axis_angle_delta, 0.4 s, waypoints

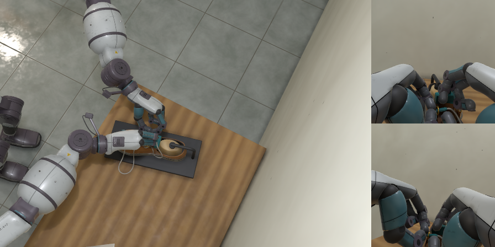R 791 -34 99, 57 39 -72, 79 -5 61, 3, tips 24 41 133, 26 76 136, 9 54 91. L 796 -12 89, 26 -65 -72, -96 -6 -29, 0, tips 24 -48 132, 29 -66 134, 9 -55 80. Base. Camera 935 -517 1613, -2 35 -94, 98 19 5

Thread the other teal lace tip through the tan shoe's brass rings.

right position: 0.2 0.0 0.2; gripper: 0.3; thumb: 0.0 0.0 0.1; index: 0.0 0.0 0.0; middle: 0.0 0.1 0.2
left position: 0.2 0.8 -0.2; rotation: 0.97 0.01 -0.23 1.7; gripper: 0.0; thumb: 0.0 -0.2 -0.1; index: -0.1 0.1 -0.1; middle: 0.0 0.0 0.0
base: 0.0 0.0 0.0
